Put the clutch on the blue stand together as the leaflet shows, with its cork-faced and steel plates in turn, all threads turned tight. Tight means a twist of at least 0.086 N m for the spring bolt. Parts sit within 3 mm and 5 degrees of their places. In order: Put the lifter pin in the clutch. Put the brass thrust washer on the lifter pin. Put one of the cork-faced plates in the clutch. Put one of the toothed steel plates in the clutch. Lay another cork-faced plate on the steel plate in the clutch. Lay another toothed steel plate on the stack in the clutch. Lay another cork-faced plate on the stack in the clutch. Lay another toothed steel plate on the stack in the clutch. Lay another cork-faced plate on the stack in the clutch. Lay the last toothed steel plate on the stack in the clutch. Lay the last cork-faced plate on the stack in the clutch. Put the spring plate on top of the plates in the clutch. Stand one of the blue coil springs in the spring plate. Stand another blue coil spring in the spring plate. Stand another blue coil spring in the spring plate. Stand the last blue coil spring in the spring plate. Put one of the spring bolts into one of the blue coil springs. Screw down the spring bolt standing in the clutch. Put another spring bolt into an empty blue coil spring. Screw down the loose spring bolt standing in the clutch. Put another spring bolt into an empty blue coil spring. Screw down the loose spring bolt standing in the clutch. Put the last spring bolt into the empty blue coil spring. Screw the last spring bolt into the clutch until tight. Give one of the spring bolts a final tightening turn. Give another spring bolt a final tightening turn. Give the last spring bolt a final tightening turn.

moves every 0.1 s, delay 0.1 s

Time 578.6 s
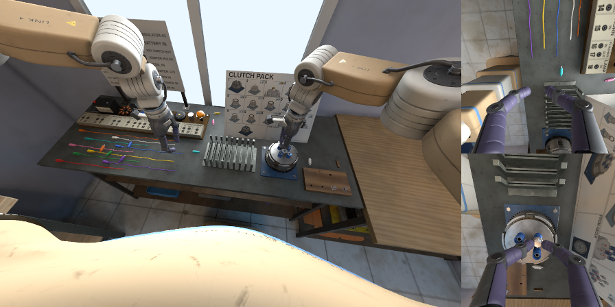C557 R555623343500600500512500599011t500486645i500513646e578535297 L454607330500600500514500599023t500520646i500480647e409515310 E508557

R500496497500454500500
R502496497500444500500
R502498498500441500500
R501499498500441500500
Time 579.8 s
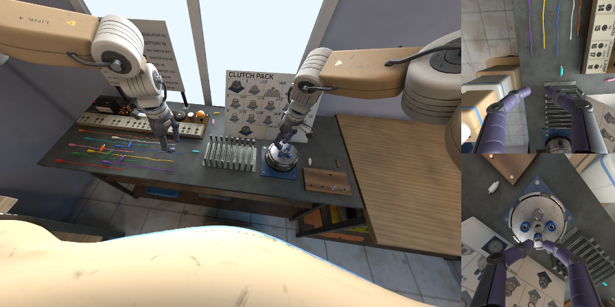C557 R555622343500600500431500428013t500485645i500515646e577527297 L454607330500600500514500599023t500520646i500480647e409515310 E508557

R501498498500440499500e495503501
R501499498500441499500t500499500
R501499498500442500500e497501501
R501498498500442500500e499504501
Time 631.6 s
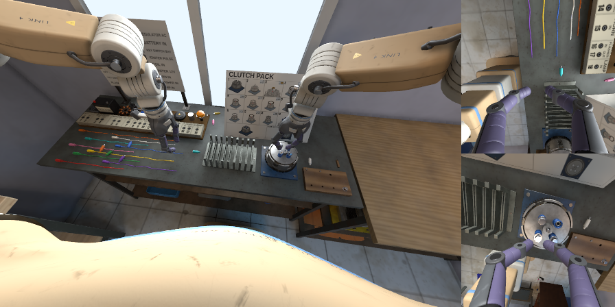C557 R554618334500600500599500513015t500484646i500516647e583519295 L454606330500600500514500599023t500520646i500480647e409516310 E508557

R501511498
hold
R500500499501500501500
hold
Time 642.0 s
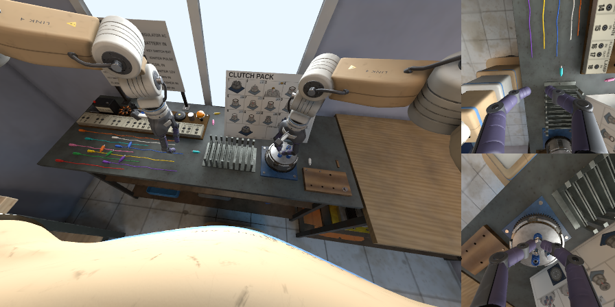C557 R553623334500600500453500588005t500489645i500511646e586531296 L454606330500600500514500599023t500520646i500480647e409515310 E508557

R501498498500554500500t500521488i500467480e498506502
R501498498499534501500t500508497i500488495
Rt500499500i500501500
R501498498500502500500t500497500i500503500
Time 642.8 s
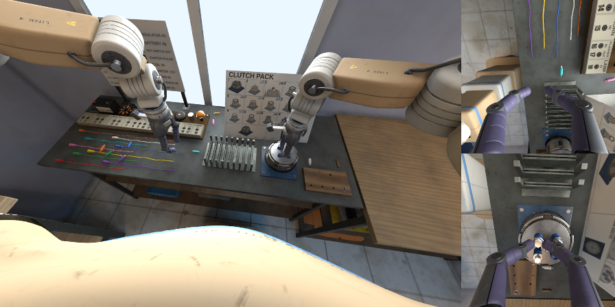C557 R553623334500600500514500599012t500486645i500514646e586533296 L454607330500600500514500599023t500520646i500480647e409516310 E508557

R500496498500454500500i500501500
R500496498500443500500
R501498498501442500500e495486500
R500499498501442500500
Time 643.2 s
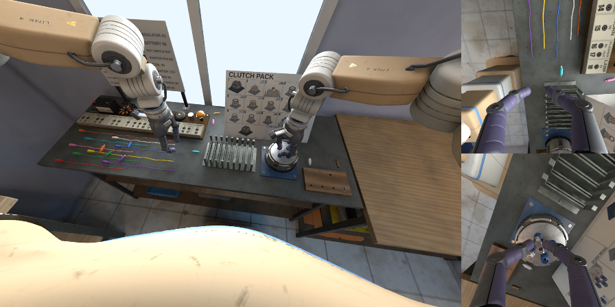C557 R553622334500600500459500591013t500485645i500515646e586530296 L454607330500600500514500599023t500520646i500480647e409516310 E508557

R501498498500441500500
R501498499500442500500t500499500
R501499499500440500500t500499501
R500499498500441500500t500498501i500501501e495495500
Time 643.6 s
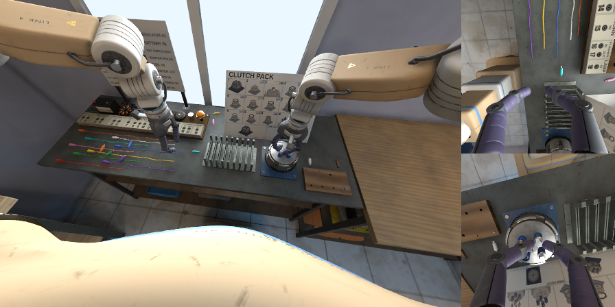C557 R553622334500600500402500517013t500485645i500515646e583523296 L454607330500600500514500599023t500520646i500480647e409516310 E508557

R500498498500441500500e498499500
R501498499500441500500e498503501
R501499499500442500500e497503501
R501499498501441500500e499501500
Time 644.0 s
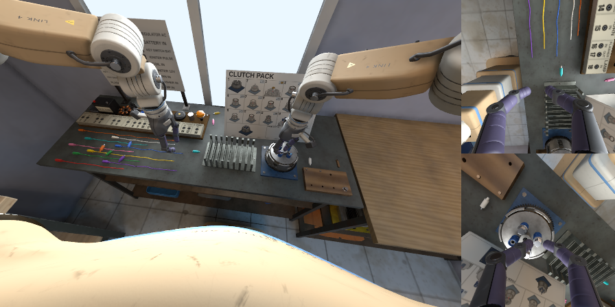C557 R553622334500600500423500436016t500484646i500516647e583523296 L454607330500600500514500599023t500520646i500480647e409516310 E508557

R501499498501440500500e500501500
R501498499501442500500e498500500
R501499498500441500500e496503501
R500499498500442500500e498504501
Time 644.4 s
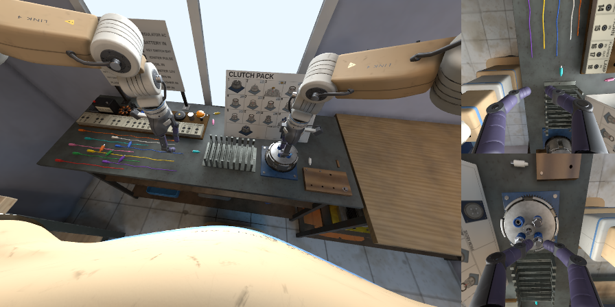C557 R553621334500600500500500400016t500484646i500516647e583522296 L454606330500600500514500599023t500520646i500480647e409515310 E508557

R500498499501440500500e497503501
R501499498501440500500e498500500
R501499498500441500500e499500500
R501499498500441500500e497504501
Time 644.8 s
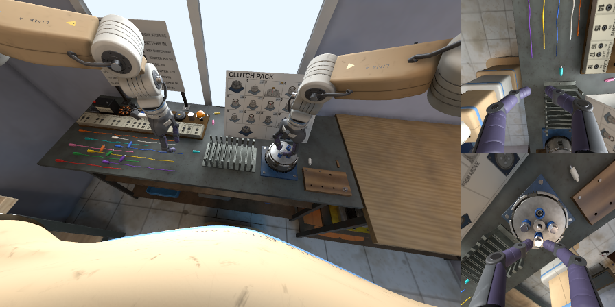C557 R553621334500600500577500436016t500484646i500516647e583522296 L454606330500600500514500599023t500520646i500480647e409515310 E508557

R500498499500442500500e498503501
R501499499501442500500
R501499498501445500500e498500500
R500498498500465500500
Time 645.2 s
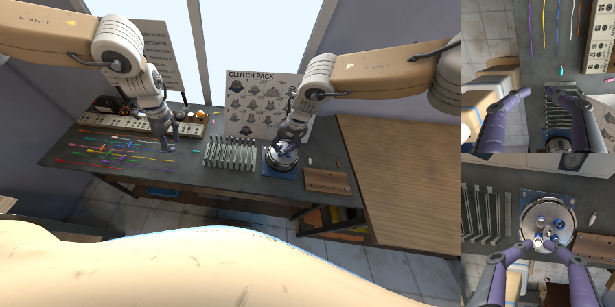C557 R553622334500600500599500517016t500484646i500516647e583522296 L454606330500600500514500599023t500520646i500480647e409515310 E508557

R501499498500487500500
hold
hold
R501501499500499500500
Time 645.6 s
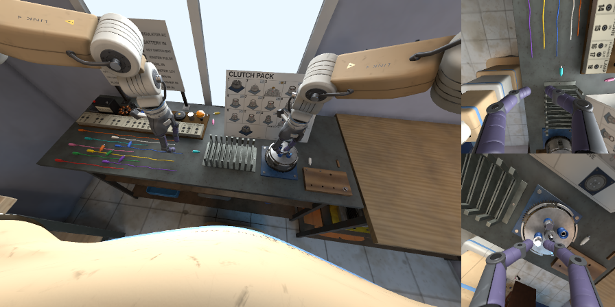C557 R553621334500600500593500538016t500484646i500516647e583522296 L454606330500600500514500599023t500520646i500480647e409515310 E508557

R501502499500498500500t500505500i500494500
hold
Rt500505500i500494500
Rt500500499
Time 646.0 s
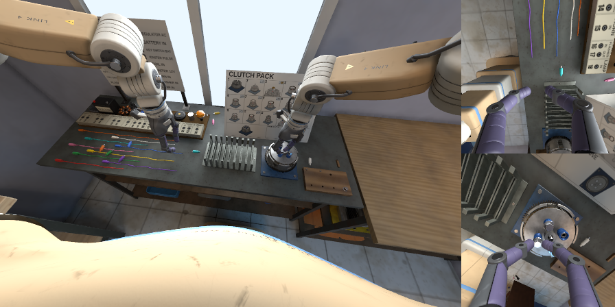C557 R554622334500600500592500539009t500487647i500512648e582522296 L454606330500600500514500599023t500520646i500480647e409515310 E508557

Rt500512494i500482491
Rt500523487i500467479
R501499499500504501500t500532481i500458468
R500499498500524501500i500459470
R500499498500546500500t500530482
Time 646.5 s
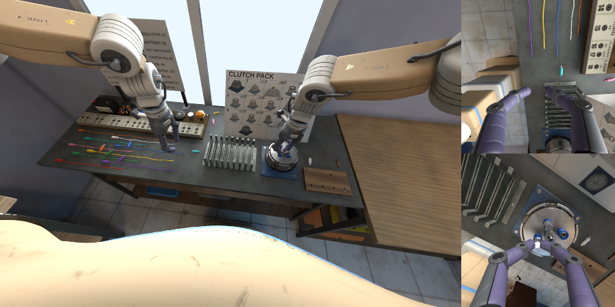C557 R554622334500600500597500525005t500488645i500510646e583523296 L454606330500600500514500599023t500520646i500480647e409515310 E508557

R500499499500556500500
R500499499500558500500
R501499499500560501500
R501499499500559501500
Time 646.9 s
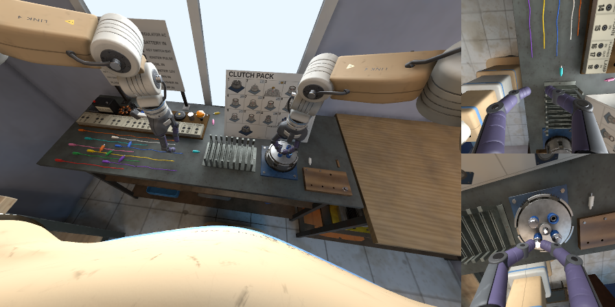C557 R554622334500600500583500444005t500488645i500510646e585528296 L454606330500600500514500599023t500520646i500480647e409515310 E508557

R501499499500559501500e500510500
R501499499500559500500e499506499
R501499499500559500500e498501500
R501499499500560500500e498499500
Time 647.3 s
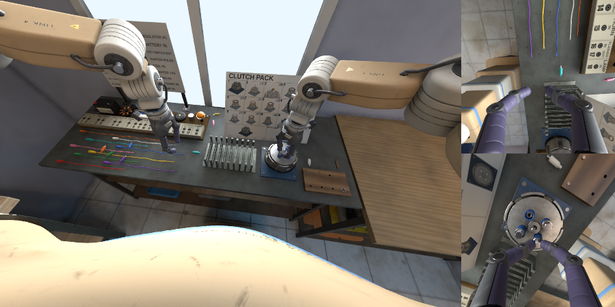C557 R554623334500600499510499401005t500488645i500510646e586531297 L454607330500600500514500599023t500520646i500480647e409516310 E508557

R501499499500560500500
R501499499501559500500e500502500
R501499499501559500500e499498500
R501499499500560500500e498500501
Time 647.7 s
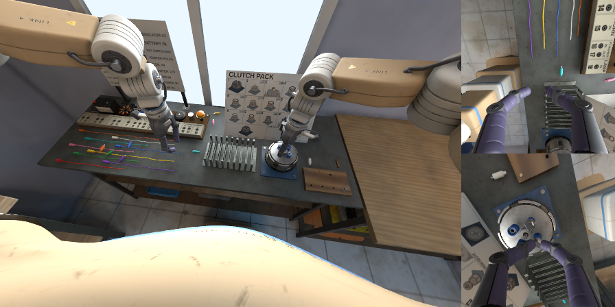C557 R553623334499600500430499429005t500488645i500510646e586531296 L454607330500600500514500599023t500520646i500480647e409516310 E508557

R502499499500559500500e498502502
R502499499500559499500e496500501
R502499499500560499500e496499501
R502499499500560500500e499501500
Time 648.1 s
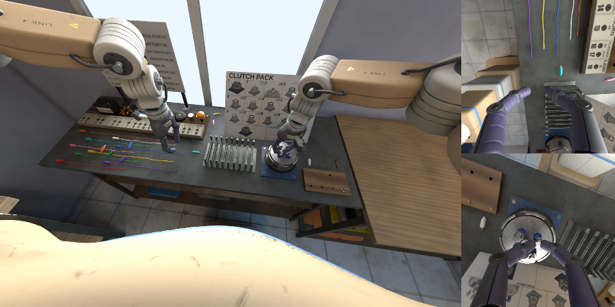C557 R553623334500600500400500509005t500489645i500510646e586531296 L454607330500600500514500599023t500520646i500480647e409516310 E508557

R502499499500559500500e499503500
R502499499500558499500e496502502
R502499499500560499500e495499501
R502499498500560500500
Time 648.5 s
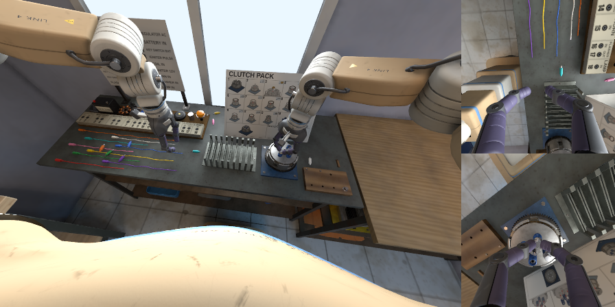C557 R553623334500600500443500582005t500488645i500510646e586531296 L454606330500600500514500599023t500520646i500480647e409516310 E508557

R502499498500559500500e499502501
R501499498499554500500t500523488i500467479
R501498498499535500500t500508497i500487495
R501498498500510500500t500499500i500501500
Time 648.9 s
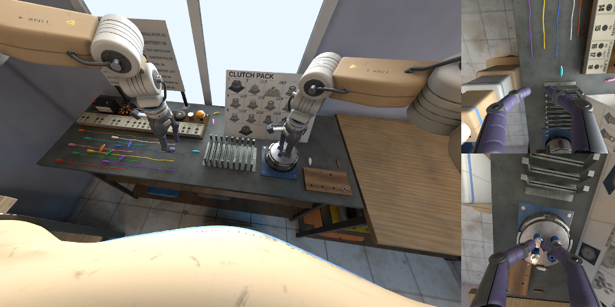C557 R553623334499600500513500599006t500488646i500510646e587533296 L454606330500600500514500599023t500520646i500480647e409515310 E508557

R501497498500478500500t500497500i500503500e496492502
R501496498500454500500t500497500i500503500
R501496498500443500500
R500497498500441500500
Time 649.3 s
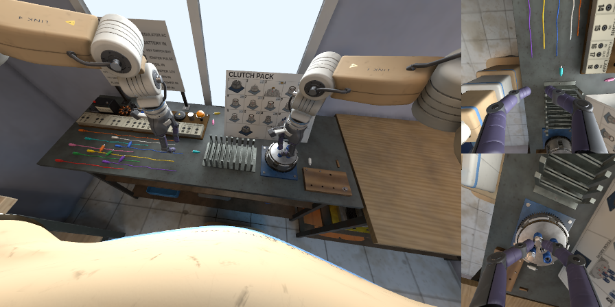C557 R554622334500600500459500591013t500484646i500514647e586529296 L454606330500600500514500599023t500520646i500480647e409515310 E508557

R500498498500442500500t500501499e492488500
R500499499500441500500i500500499
R501499499500441500500i500502500
R501498498501442500500t500500501
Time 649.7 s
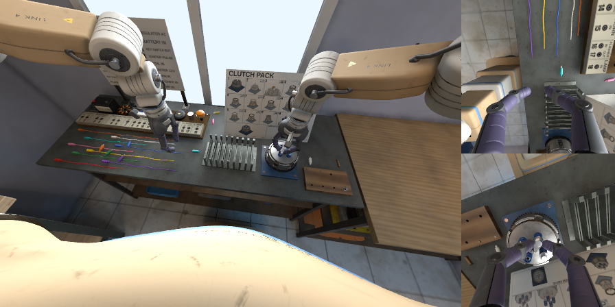C557 R554621334500600500404500527013t500485645i500515646e583523296 L454605330500600500514500599023t500520646i500480647e409515310 E508557

R501498498501442500500t500499501e498498500
R501499498500441500500e499503501
R501499498500440500500t500499500e500503501
R500499499500441500500
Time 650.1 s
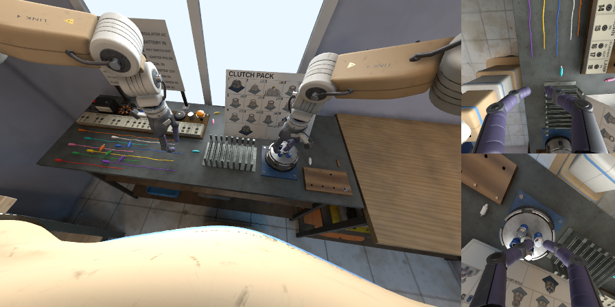C557 R554622334500600500412500453015t500485646i500516647e583523296 L454606330500600500514500599023t500520646i500480647e409516310 E508557

R500499499500442500500t500499500e496503501
R500498499500441500500e500505501
R501499498501440500500
R501499498501442500500e499499500
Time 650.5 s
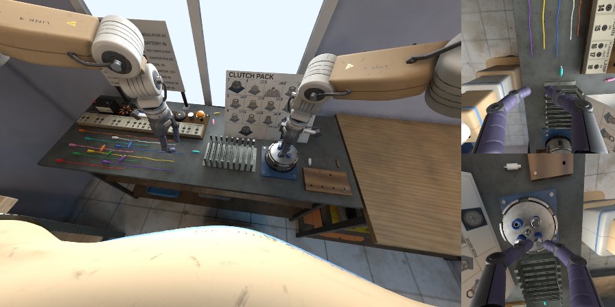C557 R554622334500600500489500401016t500484646i500516647e583523296 L454607330500600500514500599023t500520646i500480647e409516310 E508557

R501498498500441500500e500501500
R501499499500441500500e499504501
R501499499500440500500e498504501
R500499498500441500500
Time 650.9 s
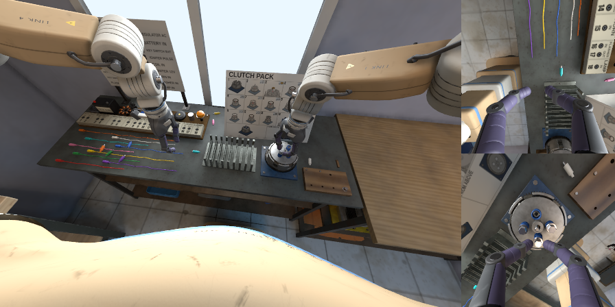C557 R554622334500600500569500428016t500483646i500516647e583523296 L454607330500600500514500599023t500520646i500480647e409516310 E508557

R500499498501441500500e498499500
R500497499501442500500e501501500
R501499498500441500500e499505501
R501499498500445500500
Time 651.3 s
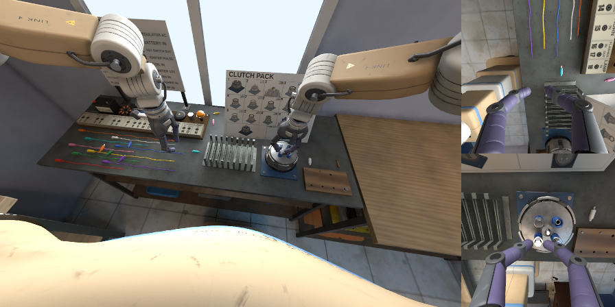C557 R553622334500600500600500508016t500483646i500516647e583523296 L454606330500600500514500599023t500520646i500480647e409516310 E508557

R501499499500466500500
hold
hold
hold
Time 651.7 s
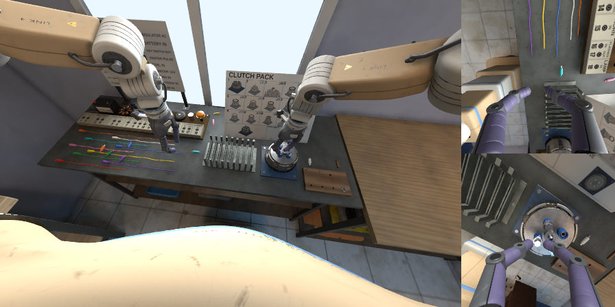C557 R554622334500600500593500537016t500483646i500516647e582522296 L454607330500600500514500599023t500520646i500480647e409516310 E508557

R500500498500498501500
R500502498500496501500t500505500i500494500
hold
Rt500505500i500494500
Rt500501500i500497499
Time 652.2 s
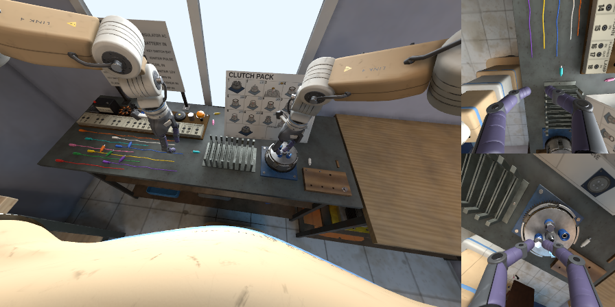C557 R553623334499600500592501540009t500487646i500513648e582522296 L454607330500600500514500599023t500520646i500480647e409516310 E508557

Rt500512495i500481491
Rt500523487i500466479
R500499498500504500500t500530481i500458469
R500499498500524500500i500459470
R500499498500546500500i500458470
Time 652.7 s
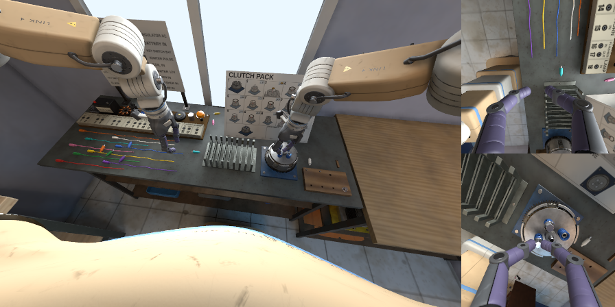C557 R553623334500600500594500534005t500489645i500511646e582522296 L454607330500600500514500599023t500520646i500480647e409516310 E508557

R501499498500558500500
R501499499500559500500
R500499499500559501500
R500499499500559501500
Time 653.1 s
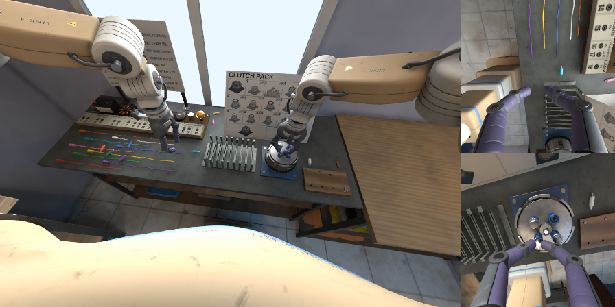C557 R553623334500600500583500444005t500489645i500511646e585529296 L454607330500600500514500599023t500520646i500480647e409516310 E508557

R500499498500559501500
R500499498500559500500e500509500
R500499499500559500500e498504500
R500499499500559500500e498501501
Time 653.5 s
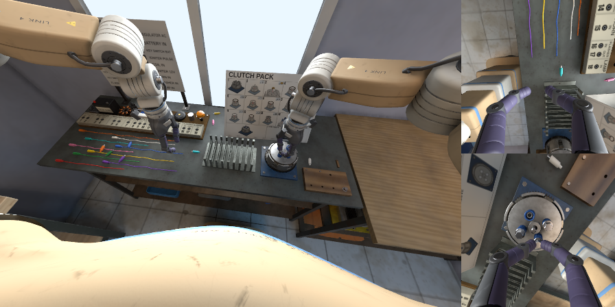C557 R553622334500600500509500400005t500489645i500511646e586531296 L454606330500600500514500599023t500520646i500480647e409515310 E508557

R500499498500558500500e499500500 Le501498501
R500499499501558500500e498500500
R500499499501560500500e498500500
R500499499500560500500e499502500
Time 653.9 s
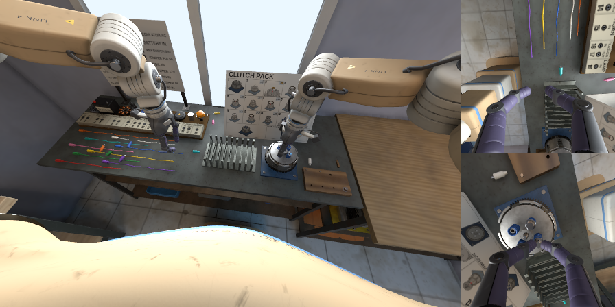C557 R553623334500600500430500429005t500489645i500511646e586532296 L454607330500600500514500599023t500520646i500480647e409515310 E508557

R500499499500559500500e497501501
R500499499500559500500e498502500
R500499499500559500500e497500500
R500499499500559500500e497499500
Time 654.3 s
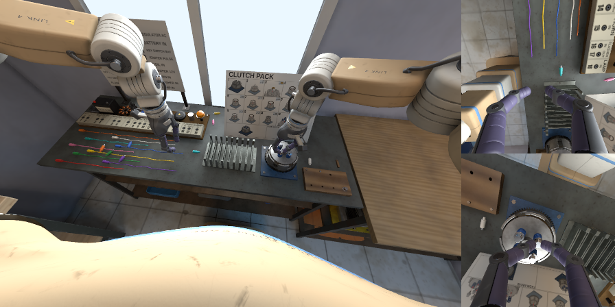C557 R553623334499600500400499508005t500489645i500511646e586532297 L454607330500600500514500599023t500520646i500480647e409515310 E508557

R500499499500560500500
R500499499500560499500e497504500
R500499499500560499500e495500501
R501499499500560500500e497497501
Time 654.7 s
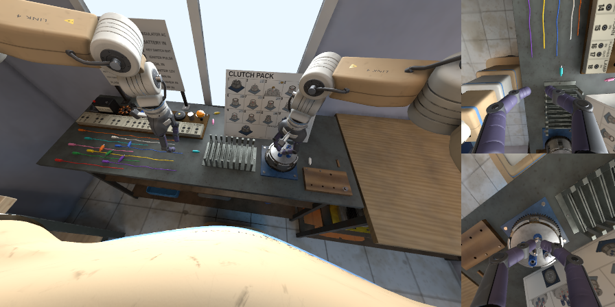C557 R553622334500600500442500582005t500489645i500511646e586531297 L454605330500600500514500599023t500520646i500480647e409515310 E508557

R501499499500560500500
R501498499499555500500t500523488i500467480
R501498499499536500500t500508497i500488495
R501498499500514500500t500499500i500501500
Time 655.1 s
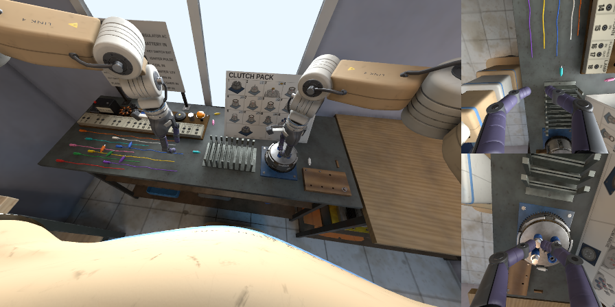C557 R553624334500600500512500599006t500488646i500511646e586535296 L454607330500600500514500599023t500520646i500480647e409516310 E508557

Rt500497500i500503500
Ri500503500
hold
hold
Rt500500499
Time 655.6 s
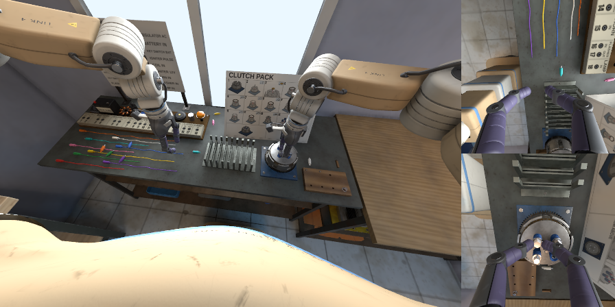C557 R553624334500600500514500599012t500485646i500514646e586535296 L454607330500600500514500599023t500520646i500480647e409516310 E508557

R500498498500496500500e496496502
R500497498500476500500e496491502
R500496498500454500500
R501496498500444500500
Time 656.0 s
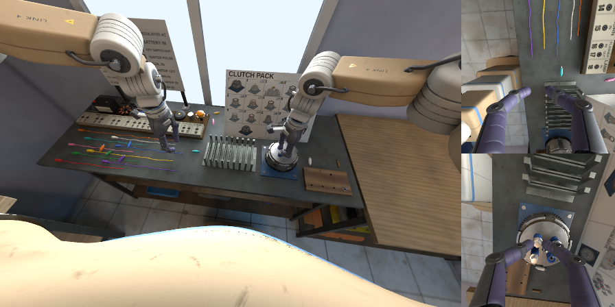C557 R553621334500600500480500598013t500485645i500514646e586530296 L454605330500600500514500599023t500520646i500480647e409515310 E508557

R501497498500441500500
R501499498500441500500
R501499499501441500500i500501500e493486500
R501499498500441500500t500500501i500502500
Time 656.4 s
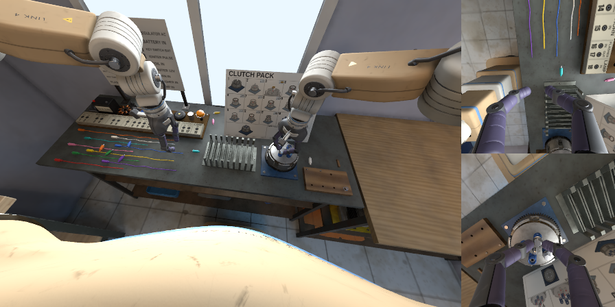C557 R553622334500600500412500547013t500485645i500514646e584525296 L454606330500600500514500599023t500520646i500480647e409515310 E508557

R500498498500442500500t500499501
R500498498500441501500e497496500
R501498498500441500500e500500500
R501499499501441500500e499504501
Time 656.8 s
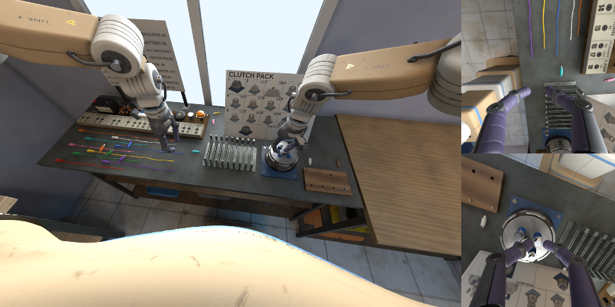C557 R553622334500600500407500463015t500484646i500516647e583522296 L454606330500600500514500599023t500520646i500480647e409515310 E508557

R501499499501441500500e498504501
R501499499500441500500
R500500497500441500500e498500500
R500498498501441500500e500503500
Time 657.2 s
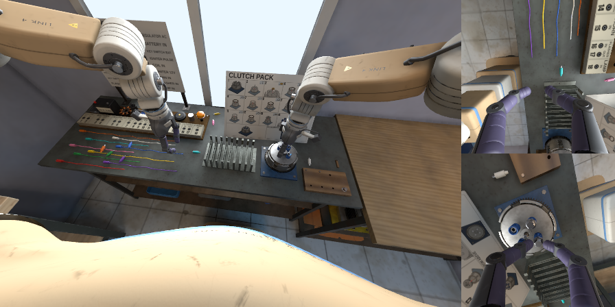C557 R553623334499600500468500405015t500484646i500516647e583523296 L454607330500600500514500599023t500520646i500480647e409515310 E508557

R501498498501441500500e501503500
R501498499501441500500e498501500
R501499499500442500500e497502501
R500499499500440500500e497502501
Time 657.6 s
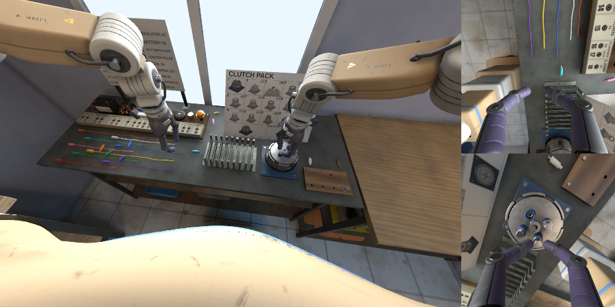C557 R553622334500600500552500414015t500484646i500516647e583522296 L454606330500600500514500599023t500520646i500480647e409515310 E508557

R500498499501440500500e498501501
R501499498501441500500e500502500
R501498498501440500500e498500500
R501499498500441500500e498503501
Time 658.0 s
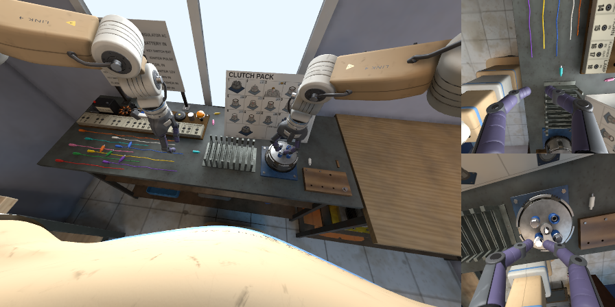C557 R553622334500600500599500486015t500484646i500516647e583522296 L454606330500600500514500599023t500520646i500480647e409515310 E508557

R500498499500446500500e498502501
R501500498500466500500
hold
hold
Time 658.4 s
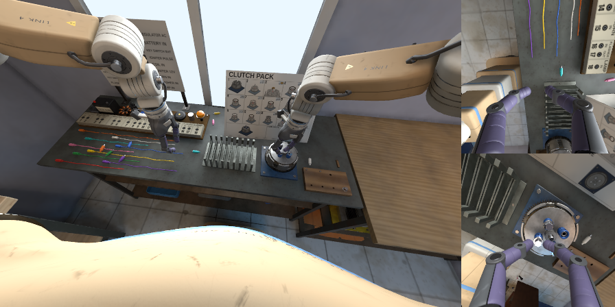C557 R553622334500600500593500537015t500484646i500516647e583523296 L454607330500600500514500599023t500520646i500480647e409515310 E508557

R501498499500500500500
hold
hold
R500501498501499500500
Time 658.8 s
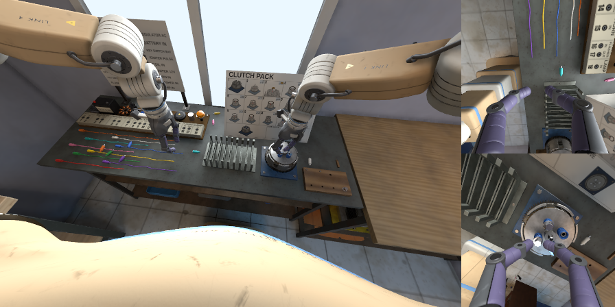C557 R553622334500600500593500537015t500484646i500516647e583523296 L454607330500600500514500599023t500520646i500480647e409515310 E508557

R501503498501498500500t500504500i500495500
hold
R501500499t500504500i500495500
Rt500499500i500495500
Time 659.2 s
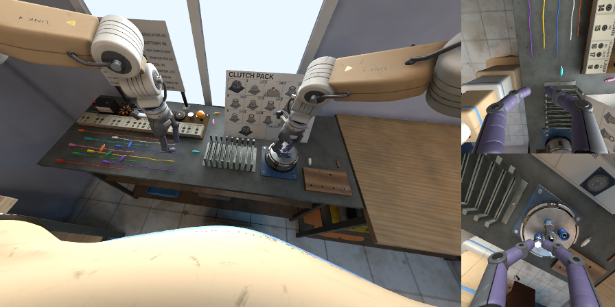C557 R554623334500600500592500539009t500486646i500512647e583523296 L454607330500600500514500599023t500520646i500480647e409515310 E508557

Rt500511495i500484492
Rt500522488i500469481
R500499498500504500500t500531481i500459470
R500499498500523500500t500530482i500461472
R500498498500543501500
R500499498500553501500
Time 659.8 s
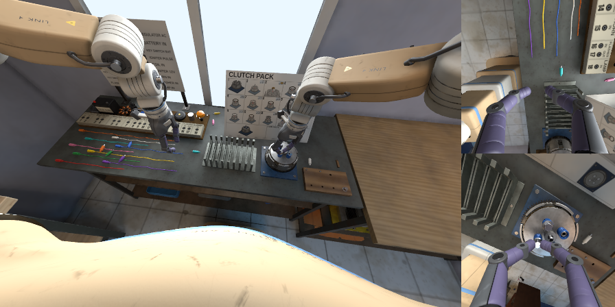C557 R554623334500600500597500525005t500488645i500510646e583524296 L454607330500600500514500599023t500520646i500480647e409515310 E508557

R500499499500555501500
R500499499500556501500
R500499499500555501500
R500499499500555501500
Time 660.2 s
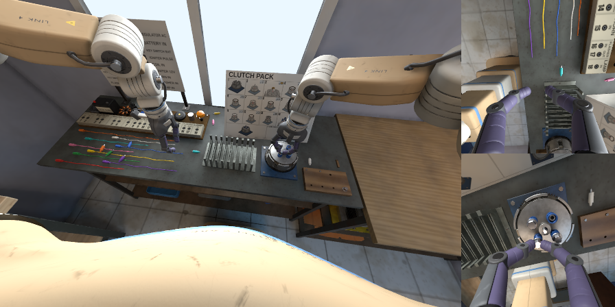C557 R553623334500600500580500440005t500488645i500510646e586530296 L454606330500600500514500599023t500520646i500480647e409515310 E508557

R500499499500556500500e498507500
R501499499500555500500e497501501
R501499499500555501500e500500500
R501499499500555501500e500501501
